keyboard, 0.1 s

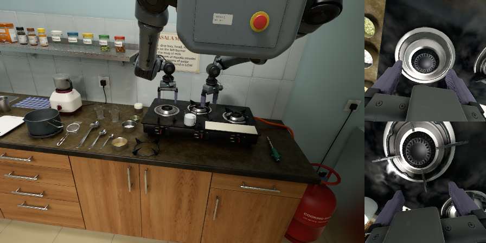R 199 517 1226, 0 100 0, 77 0 63, 94. L -61 519 1237, 0 100 0, 100 0 7, 92. Base. Camera 693, 3 47 88, 100 -6 0

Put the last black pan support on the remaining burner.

R> d1 s7 L> a4 s4 q1
